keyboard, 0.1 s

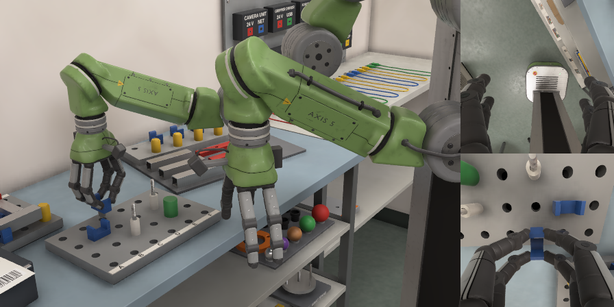R -276 534 1085, 0 100 0, -63 0 -78, 13, tips 19 -15 146, 18 14 146, -18 14 146, -18 -15 146. L 22 452 793, 0 100 0, -26 0 96, 126, tips 18 74 147, 18 -74 147, -18 -74 147, -18 74 147. Base. Camera 606, -1 38 93, 100 2 0

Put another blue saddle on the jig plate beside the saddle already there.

R> f2 w1 x13
